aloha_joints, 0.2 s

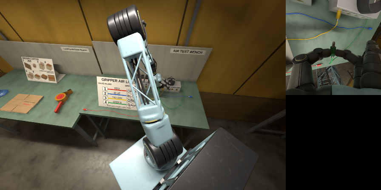R joints 9 37 -33 113 -3 38 96, 473 -415 980, -28 -25 -93, -61 -71 37, 8, tips 0 -18 157, 30 107 171, 0 13 160, -30 94 176. Torso joints 560. Base. Camera 2 155 1709, 52 -41 -75, -62 -78 0
[0.161, 0.653, -0.578, 1.978, -0.057, 0.669, 1.684, 0.05, 0.000, -0.018, 0.157, 0.030, 0.107, 0.171, 0.000, 0.013, 0.160, -0.030, 0.094, 0.176, 0.560, 0.000, 0.000, 0.000]

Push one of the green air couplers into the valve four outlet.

[0.151, 0.752, -0.537, 1.914, -0.007, 0.642, 1.716, 0.00, 0.000, -0.002, 0.148, 0.030, 0.108, 0.170, 0.000, -0.016, 0.139, -0.030, 0.094, 0.176, 0.560, 0.000, 0.000, 0.000]
